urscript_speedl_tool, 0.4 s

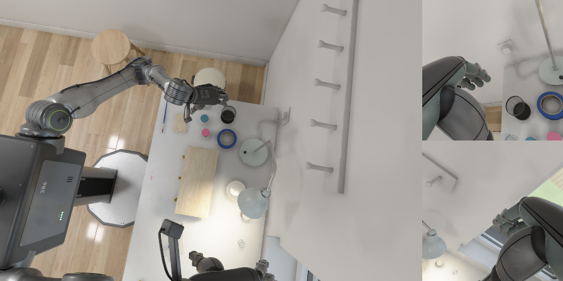R 39 509 -151, 0 100 0, 99 0 -17, 114, tips 18 -13 147, 25 124 148, 5 125 149, -15 125 145, -33 123 122. L -2 1050 326, -1 100 -1, -96 -1 -27, 114, tips 18 20 142, 25 -130 145, 5 -131 145, -15 -132 141, -34 -130 117. Camera 1422, 1 99 17, 100 -1 0

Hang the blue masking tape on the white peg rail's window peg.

speedl(in_tool([0.000, 0.000, 0.000, 0.00, 0.00, 0.00]), a=5) # right
rq_move(0) # right
set_thumb([0.000, 0.000, 0.000]) # right
set_index([0.000, 0.000, 0.000]) # right
set_middle([0.000, 0.000, 0.000]) # right
set_ring([0.000, 0.000, 0.000]) # right
set_little([0.000, 0.000, 0.000]) # right
speedl(in_tool([0.119, -0.082, 0.190, 0.00, 0.00, 0.00]), a=5) # left
rq_move(52) # left
set_thumb([0.001, -0.095, 0.019]) # left
set_index([0.000, 0.039, 0.009]) # left
set_middle([0.000, 0.024, 0.004]) # left
set_ring([0.000, 0.000, 0.000]) # left
set_little([0.000, 0.000, 0.000]) # left
